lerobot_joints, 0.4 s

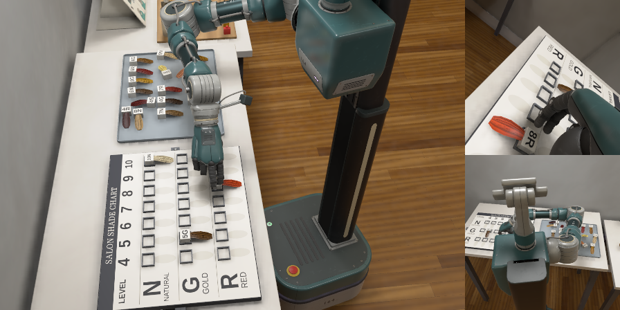R joints 75 25 -87 114 67 -57 15, 411 129 60, 0 0 -100, 25 97 0, 34, tips 15 22 124, 24 71 125, 6 71 125, -10 40 62, -21 39 56. Torso joints 678. Base. Camera 670 978 1070, -23 -65 -73, -94 34 0
{"j1.pos": 75.0, "j2.pos": 25.4, "j3.pos": -86.7, "j4.pos": 113.9, "j5.pos": 67.4, "j6.pos": -56.7, "j7.pos": 15.0, "grip.pos": 35, "thumb_x.pos": 15.0, "thumb_y.pos": 22.5, "thumb_z.pos": 124.2, "index_x.pos": 23.8, "index_y.pos": 71.3, "index_z.pos": 125.2, "middle_x.pos": 6.4, "middle_y.pos": 71.4, "middle_z.pos": 125.0, "ring_x.pos": -9.6, "ring_y.pos": 40.3, "ring_z.pos": 61.7, "little_x.pos": -21.4, "little_y.pos": 39.3, "little_z.pos": 56.3, "t1.pos": 677.9, "forward.pos": 0.0, "left.pos": 0.0, "turn_left.pos": 0.0}

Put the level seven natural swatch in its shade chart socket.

{"j1.pos": 76.5, "j2.pos": 39.0, "j3.pos": -84.1, "j4.pos": 118.1, "j5.pos": 77.6, "j6.pos": -55.7, "j7.pos": 3.1, "grip.pos": 36, "thumb_x.pos": 15.2, "thumb_y.pos": 22.5, "thumb_z.pos": 124.3, "index_x.pos": 23.8, "index_y.pos": 71.1, "index_z.pos": 125.2, "middle_x.pos": 6.4, "middle_y.pos": 70.7, "middle_z.pos": 124.9, "ring_x.pos": -9.5, "ring_y.pos": 39.3, "ring_z.pos": 64.7, "little_x.pos": -21.7, "little_y.pos": 39.3, "little_z.pos": 59.2, "t1.pos": 678.9, "forward.pos": -0.2, "left.pos": -0.1, "turn_left.pos": 0.0}
